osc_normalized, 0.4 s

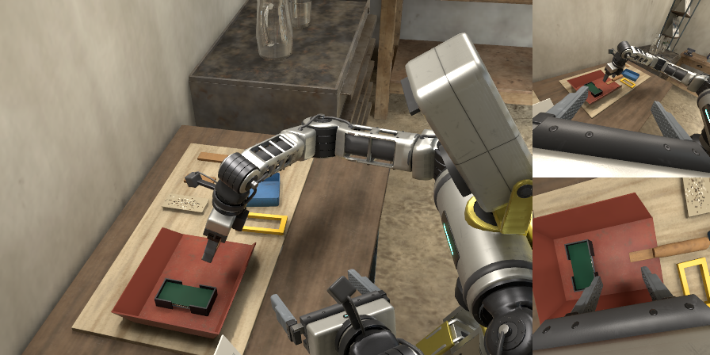R 552 -133 98, 34 -7 -94, -21 -98 -1, 68. L 349 187 315, 38 -87 -31, -92 -39 -3, 110. Base. Camera 367 736 960, 6 -78 -62, -100 -3 -6

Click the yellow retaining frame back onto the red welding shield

[-0.325, -0.453, -0.012, 0.000, 0.035, 0.039, -0.24, 0.000, 0.000, 0.000, 0.000, 0.000, 0.000, -1.00, 0.000, 0.000, 0.000]
